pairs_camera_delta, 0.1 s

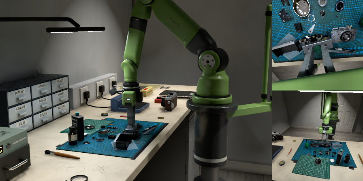R -19 134 1392, 1 98 18, 18 -18 97, 23. Camera 432, -1 -98 -18

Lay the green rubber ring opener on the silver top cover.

position x=-1 y=+8 z=+1 rotation rx=+0.1 ry=+0.0 rz=+0.1 grip=-4
